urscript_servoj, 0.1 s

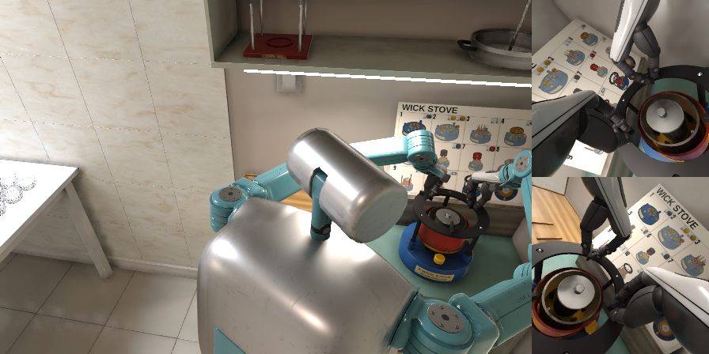R joints 90 31 -57 67 82 -81 -18, 632 -184 219, -6 -3 -100, 65 76 -6, 0, tips 14 39 124, 22 54 125, 7 54 125. L joints 93 -2 -65 70 48 -89 53, 591 -67 220, -5 -3 -100, -98 19 5, 0, tips 15 -38 124, 20 -53 125, 3 -54 125. Torso joints 271. Base. Camera -333 -233 940, 59 52 -62, 65 -76 -2
servoj([1.5714, 0.5333, -0.9889, 1.1610, 1.4344, -1.4157, -0.3105]) # right
rq_move(255) # right
set_thumb([0.014, 0.039, 0.124]) # right
set_index([0.022, 0.054, 0.125]) # right
set_middle([0.007, 0.054, 0.125]) # right
servoj([1.6170, -0.0287, -1.1421, 1.2262, 0.8325, -1.5544, 0.9228]) # left
rq_move(255) # left
set_thumb([0.015, -0.038, 0.124]) # left
set_index([0.020, -0.053, 0.125]) # left
set_middle([0.003, -0.054, 0.125]) # left
set_torso([0.271])
set_base([0.000, 0.000, 0.0000])

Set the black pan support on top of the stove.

servoj([1.5650, 0.5344, -0.9888, 1.1633, 1.4327, -1.4120, -0.3113]) # right
set_thumb([0.013, 0.068, 0.110]) # right
set_index([0.021, 0.041, 0.119]) # right
set_middle([0.005, 0.041, 0.119]) # right
servoj([1.6074, -0.0246, -1.1439, 1.2355, 0.8282, -1.5533, 0.9272]) # left
set_thumb([0.018, -0.068, 0.110]) # left
set_index([0.019, -0.033, 0.116]) # left
set_middle([0.004, -0.046, 0.122]) # left
set_base([0.000, 0.000, 0.0001])
